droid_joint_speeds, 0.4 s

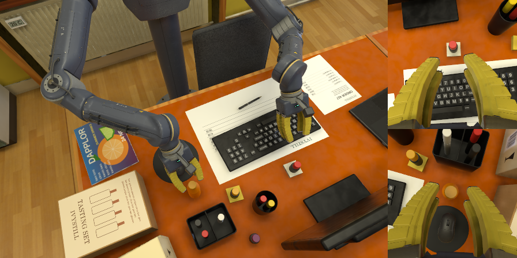R joints 75 26 -82 79 -145 78 20, 785 -119 947, 47 13 -87, 26 -97 0, 48. L joints 48 31 -38 94 63 -104 -110, 756 286 962, 59 4 -81, 7 -100 0, 42. Camera 1003 -117 1754, -45 8 -89, 31 95 -7

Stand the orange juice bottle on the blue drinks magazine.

[-0.02, -0.03, 0.00, -0.07, 0.01, -0.04, -0.02, 0.57, 0.00, 0.00, 0.00, 0.00, 0.00, 0.00, 0.00, 0.63]
